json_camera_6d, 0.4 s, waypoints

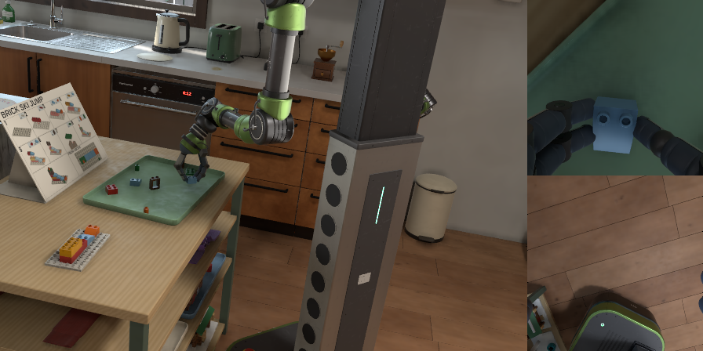R 523 -100 2305, -9 90 44, 92 25 -32, 126, tips 0 -75 146, 12 74 147, -12 74 147. L -246 3 1948, -12 91 39, -87 8 -48, 25, tips 0 21 144, 12 -22 147, -12 -22 146. Base. Camera 814, 12 -92 -38
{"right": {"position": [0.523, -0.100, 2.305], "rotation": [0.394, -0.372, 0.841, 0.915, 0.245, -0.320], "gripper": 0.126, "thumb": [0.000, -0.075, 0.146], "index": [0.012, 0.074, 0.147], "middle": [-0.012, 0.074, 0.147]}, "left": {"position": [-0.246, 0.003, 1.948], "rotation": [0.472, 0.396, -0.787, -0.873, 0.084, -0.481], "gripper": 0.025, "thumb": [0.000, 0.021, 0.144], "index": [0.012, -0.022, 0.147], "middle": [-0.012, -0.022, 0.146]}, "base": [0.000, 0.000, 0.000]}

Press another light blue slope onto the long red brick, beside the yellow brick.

{"right": {"position": [0.522, -0.101, 2.304], "rotation": [0.394, -0.373, 0.840, 0.915, 0.246, -0.320], "gripper": 0.126, "thumb": [0.000, -0.075, 0.146], "index": [0.012, 0.074, 0.147], "middle": [-0.012, 0.074, 0.147]}, "left": {"position": [-0.270, -0.024, 1.872], "rotation": [0.857, 0.464, -0.224, -0.412, 0.356, -0.839], "gripper": 0.011, "thumb": [0.000, -0.001, 0.136], "index": [0.012, -0.003, 0.140], "middle": [-0.012, -0.003, 0.139]}, "base": [0.000, 0.000, -0.001]}
